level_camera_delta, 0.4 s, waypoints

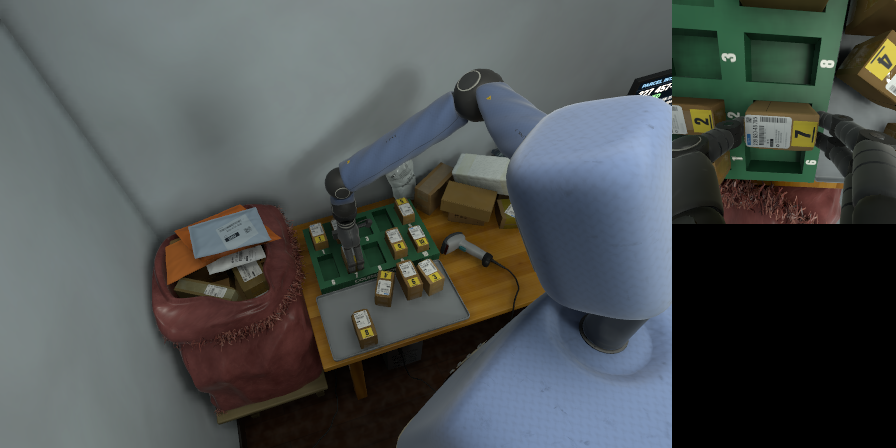R -82 1201 848, 0 100 0, 28 0 -96, 82, tips 0 -57 176, 15 48 178, -15 48 178. Base. Camera 2034, -9 77 64, 99 11 0

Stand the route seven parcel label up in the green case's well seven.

R500510500500500500485t500519499i500484498m500484498 B500500500
